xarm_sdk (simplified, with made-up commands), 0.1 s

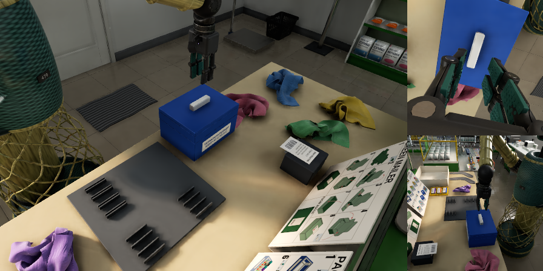R 769 93 275, 0 0 -100, -89 45 0, 36. Base. Camera 968 -676 756, -16 70 -69, 96 28 6
arm.set_servo_cartesian([768.7, 92.8, 274.6, -179.8, 0.1, -116.9])
arm.set_gripper_position(273)
base.move(0.0, 0.0, 0.0)

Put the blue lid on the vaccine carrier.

arm.set_servo_cartesian([768.4, 93.5, 278.3, -179.8, 0.1, -116.9])
